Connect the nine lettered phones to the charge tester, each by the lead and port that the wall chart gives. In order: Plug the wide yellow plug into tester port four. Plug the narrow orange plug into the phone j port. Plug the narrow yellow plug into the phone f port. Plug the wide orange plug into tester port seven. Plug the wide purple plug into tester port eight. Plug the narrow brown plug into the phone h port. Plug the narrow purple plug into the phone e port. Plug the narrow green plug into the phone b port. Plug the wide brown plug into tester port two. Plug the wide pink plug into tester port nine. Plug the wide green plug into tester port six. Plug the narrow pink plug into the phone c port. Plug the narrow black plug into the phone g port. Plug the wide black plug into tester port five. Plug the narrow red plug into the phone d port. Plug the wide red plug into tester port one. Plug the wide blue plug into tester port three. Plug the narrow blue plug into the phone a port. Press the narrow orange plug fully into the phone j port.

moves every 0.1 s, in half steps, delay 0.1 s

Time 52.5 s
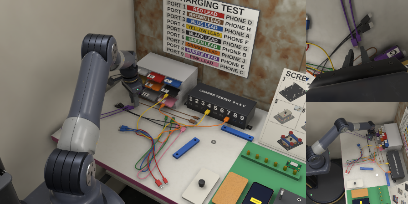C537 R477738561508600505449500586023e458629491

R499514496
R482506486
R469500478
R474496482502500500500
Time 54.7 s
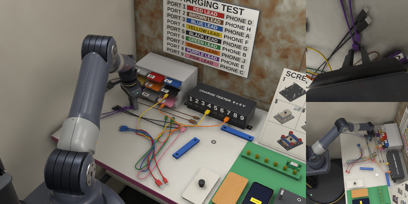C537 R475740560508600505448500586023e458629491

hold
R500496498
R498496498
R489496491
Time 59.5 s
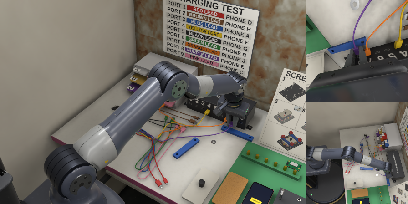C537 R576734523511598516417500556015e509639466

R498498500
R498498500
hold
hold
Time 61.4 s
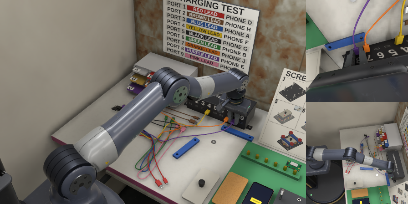C537 R578734526510599513417500555015e510646468

R503498504
R500498500
R496498497
R497496496
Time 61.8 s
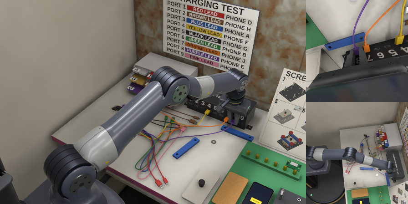C537 R578734526511598515417501555015e510644468

hold
hold
R496496497500500500510
R496496497500500500504
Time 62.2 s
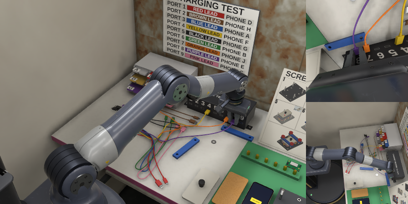C537 R578734526511598515417501555021e510643468

R498488498
R494470499
R488452500500512500500
R477440505500538500500
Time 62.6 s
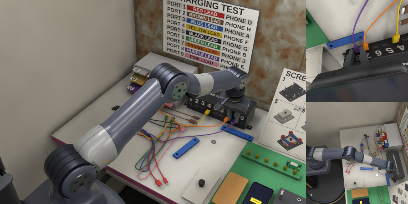C537 R576728526512598515419501559019e508639467

R466446512500556502500
R455466518500562502500
R451486520500562500500
R449494520500564500500
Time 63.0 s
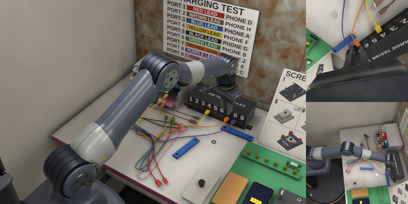C537 R568720530516598508453500588019e501632470

R451498518500564500500
R451502518500564500500
R451506518500564500500
R449506520502564500500
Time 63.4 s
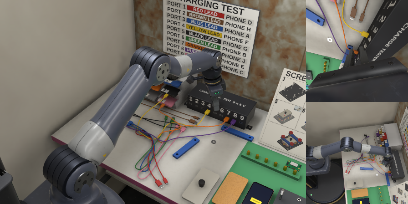C537 R557721534517598499500501600019e495631475

R447506521502564500500
R441506522502564500500
R443510523500554500500
R457516517500534500500
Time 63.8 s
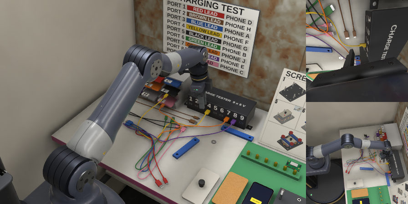C537 R545723539515599492544500590019e490632480

R472518511502516500500
R487510504502506500500
hold
hold
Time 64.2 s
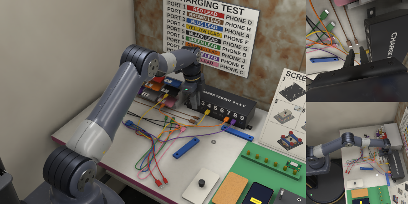C537 R541725541515599492551500586019e488633481

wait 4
R501498496
hold
hold
R500500498
hold
R500500498
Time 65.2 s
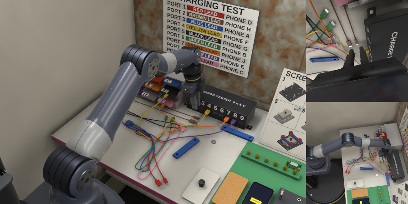C537 R541725541515599492551500586019e489633481

R500516500
R500536500
R500544500500498500500
R500544500
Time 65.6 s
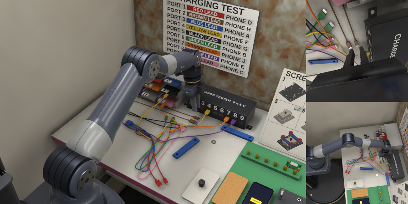C537 R541731541515599492551500586019e490637482

R500538500
R500530500
R500522500
R500516500
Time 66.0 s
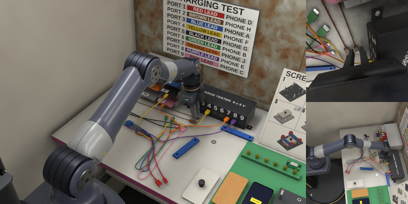C537 R541739541515599492550500587019e491641484

R500508498
hold
R500500498500500500481
hold
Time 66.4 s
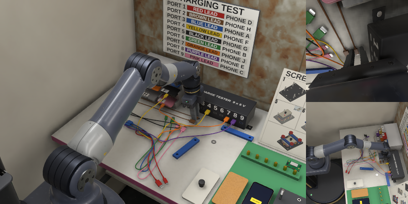C537 R541740541515599492550500587017e491642484

hold
hold
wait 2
R499480494
R496458485
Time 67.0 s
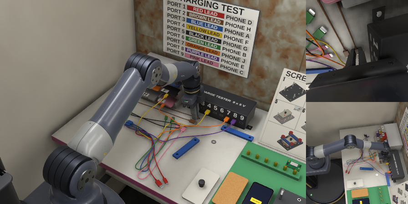C537 R541740541515599492550500587011e490641484

R492436467500494500500
R489426446500488500500
R484436425500486502500
R480454409500484502500
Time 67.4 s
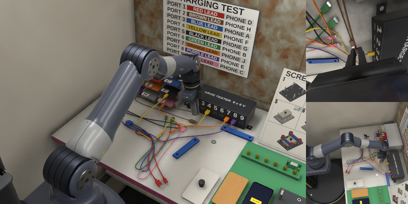C537 R540726533516599493545499589011e487624475

R479470398498482500500
R477482398498482500500
R475492396500480502500
R478496394500478502500
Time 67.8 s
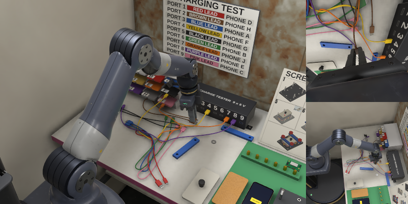C537 R535721511516599495532499595011e483608461

R478498394498478500500
R476498394498478500500
R477498396500478500500
R477500396500476500500
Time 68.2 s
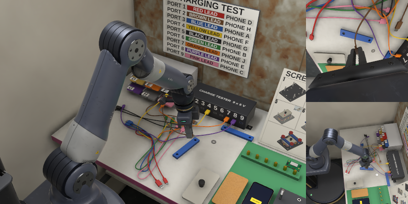C537 R530721488517599498515500599011e479598448

R476500394498476500500
R475500396498476500500
R471500397500474502500
R465498411500474502500
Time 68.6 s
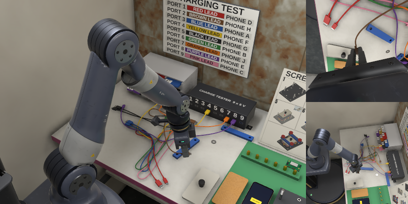C537 R524721465517598501496499600011e475592435

R456494470498474500500
R447492535498474500500
R453494579498474500500
R463494596500474500500
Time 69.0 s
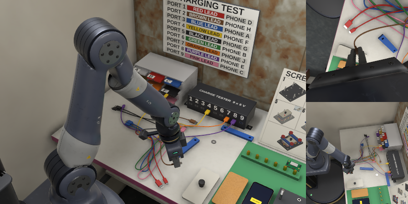C537 R514719463517598504477500597011e468590435

R468494605502474500500
R470494605502474502500
R470494605502474502500
R470494605502476500500
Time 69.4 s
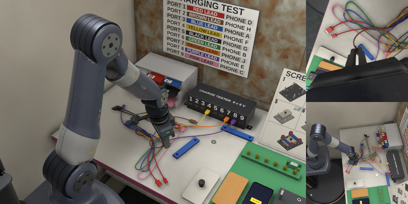C537 R507718486516599507458501591011e466592444

R470494607502476500500
R470494605500476500500
R470494603500476500500
R470494605502476500500
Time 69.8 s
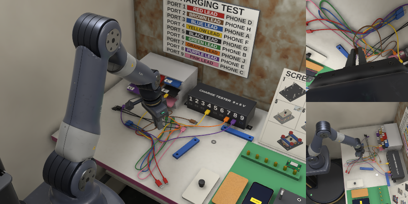C537 R501717509515598509442501581011e465596455

R470494603502478500500
R468496603502478500500
R468500603502478500500
R471508599502480500500
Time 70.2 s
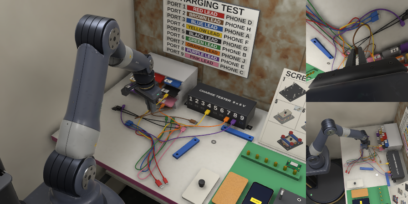C537 R494717532513598512429500570011e463603467

R471520599500482500500
R474534591500484500500
R477552582502484500500
R484562564502486500500
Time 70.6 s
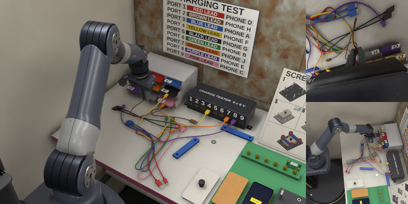C537 R488723554511599513420501560011e462616481

R492556545502492500500
R500540528502496500500
R502520512
R502506502
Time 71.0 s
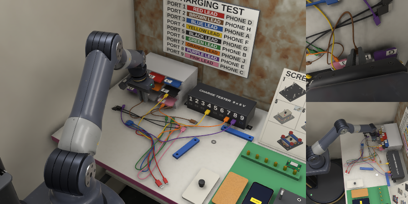C537 R486734563510598514416500555011e463626488

hold
hold
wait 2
R504500501500502502500
R506500503
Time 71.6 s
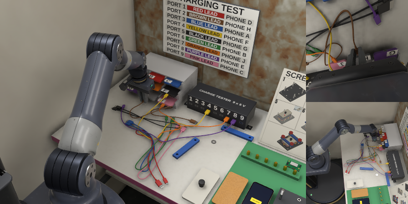C537 R486734563510598515417500555011e463626488

R505498505
R505496507
R507498507
R507500507
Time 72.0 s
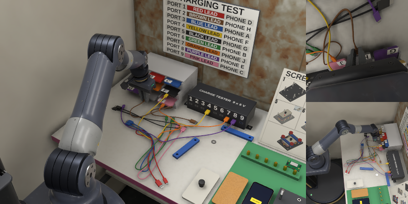C537 R487734565509599514417500556011e464628489

R507500509
R509500511
R511500511
hold
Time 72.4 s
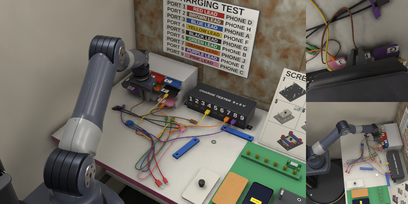C537 R488734566509599514417500556011e464630490

hold
R504500501
R501500496
hold
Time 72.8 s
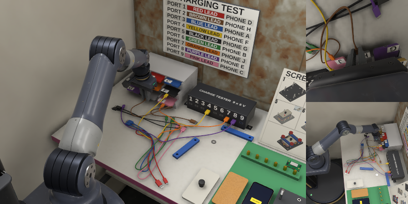C537 R488734567509599514417499555011e464629490

hold
R501500496500500500510
R501500496500500500505
hold
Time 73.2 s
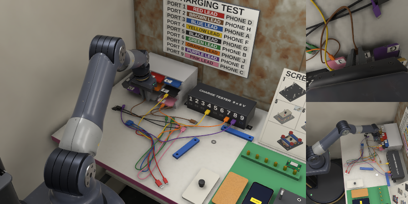C537 R488735566509599515417499555017e464629490

hold
R500494498
R498482498
R497470496
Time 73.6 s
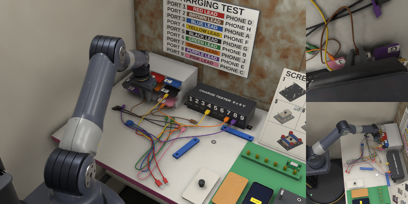C537 R488734566509599514417500555016e464628489

R477464491502496498500
R453464486504492497503
R434474483506488497500
R420490481509484495500
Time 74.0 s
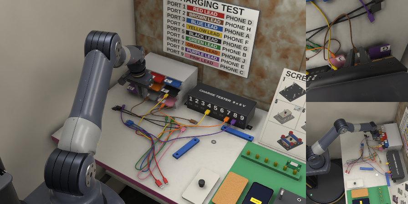C537 R481727565510598517415500552019e458620485

R420500481509484495500
R426502482506486497500
R449512487504492499500
R475524493502496500500
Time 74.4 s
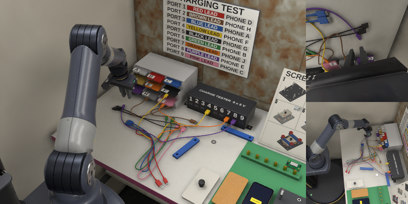C537 R465727561511597524409500542019e450615483

R493518495
hold
hold
hold
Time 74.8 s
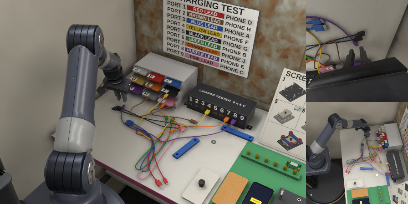C537 R463730561511596524409500541019e450616484

hold
R501510504492486503500
R505520511483474504500
R504524513483472506500
R503520508485476506500
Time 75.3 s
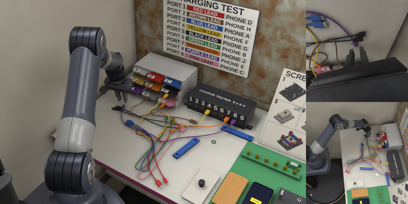C537 R463733563506598518405501530019e452622488

R503520506487482504500
R503520504492486503500
R502518500496492501500
R501514496
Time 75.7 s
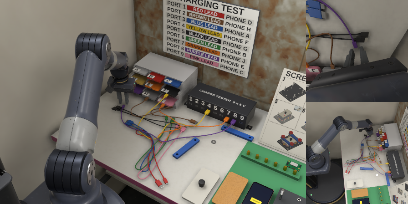C537 R464738564501600510401500517019e454628492

R498508484
R496500471
R497496475
R500498488
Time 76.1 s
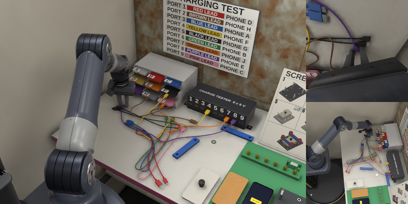C537 R463740561501600510401500517019e453626490

R501500494
R501502496
hold
hold
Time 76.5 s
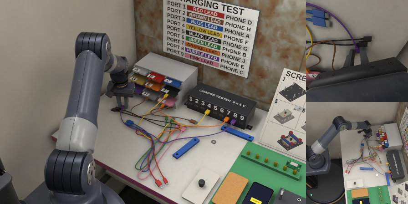C537 R463740560501600510401500517019e454626490

R500500498500500500481
hold
hold
hold
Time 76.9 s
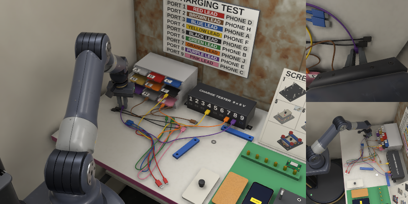C537 R463740560501600509401500517011e453626490

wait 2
R502498498
R502496500
R503496508
R502496514
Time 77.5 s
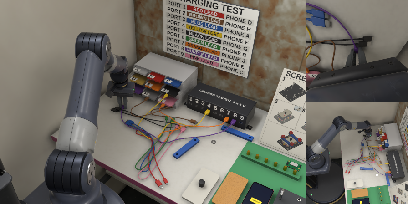C537 R463740561501600509401500517011e454627491

R503498510
R502500502500500500510
R500502498500500500508
hold
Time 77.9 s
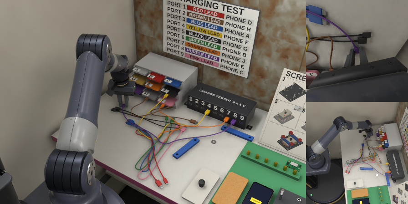C537 R463740562501600509401500517020e454628491

hold
hold
R501498496
R501496496
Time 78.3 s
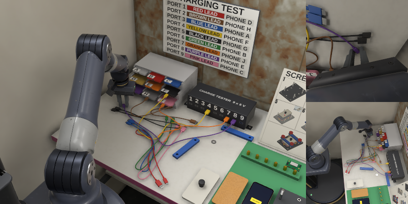C537 R463740562501600509401500517019e454628491

R499496490
R498496484
R500498488
R501500496
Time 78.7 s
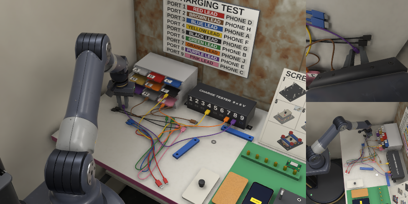C537 R463740560501600509401500517019e453626490

hold
R500500498500500500491
R500500498500500500491
R501500496502500500493
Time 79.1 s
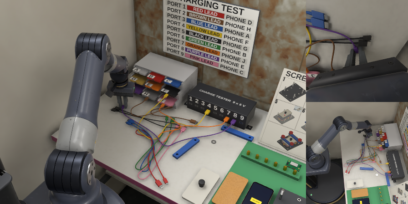C537 R463740561501600509401500517012e453627491

R503500496502500500494
R503500496500500500494
R502500498500500500495
hold
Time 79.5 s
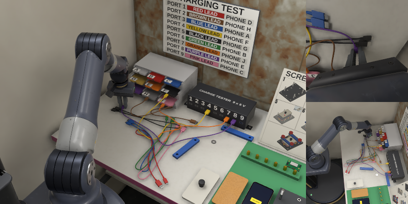C537 R463740560501600510401499517011e454626490

hold
hold
hold
hold
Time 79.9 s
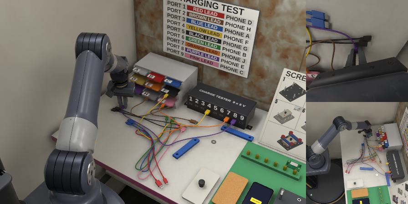C537 R463740560501600510401499517011e454626490

hold
R500498498
R500496500
R503496508
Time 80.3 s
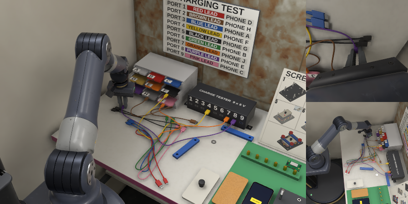C537 R463740560501600510401499517011e454626490

R504496515
R503500508
R500502502500500500510
R500500498500500500508
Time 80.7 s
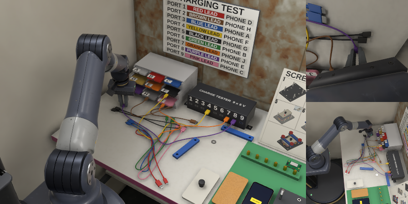C537 R464740563501600509401500517015e454628492

hold
hold
hold
R500498498
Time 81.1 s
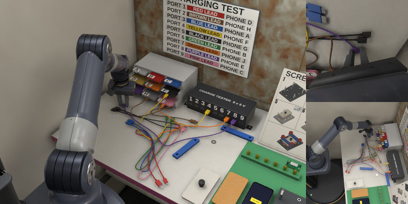C537 R463740563501600509401499517019e454628492

R501496496
R499496490
R498496484
R498498488
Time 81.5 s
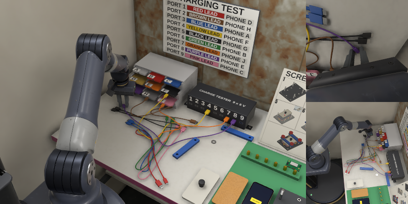C537 R463740561501600509401500517019e454627491

R499500494
hold
R502500498
R502500498500500500491
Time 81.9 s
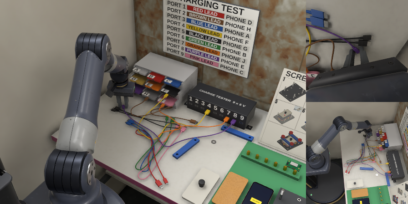C537 R463740561501600509401499517019e454627491

R500500498500500500491
R500500498500500500491
R502500498500500500488
hold
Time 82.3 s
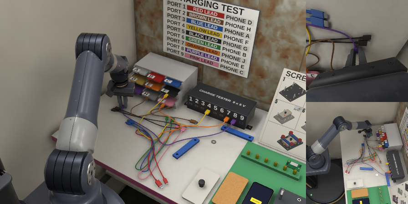C537 R463740561501600509401499517012e454627491

hold
hold
hold
R502482498
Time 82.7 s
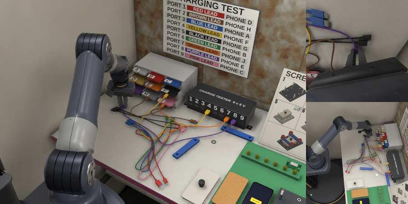C537 R463740561501600509401499517011e454627491

R506466499502502498500
R524452505504510499500
R541450509508520499500
R553456513510526497500
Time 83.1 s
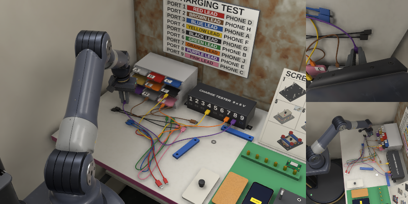C537 R468731562503599512403499524011e455622487

R557466513511530495500
R556472517511530495500
R556474517511530495500
R562478516511528493500
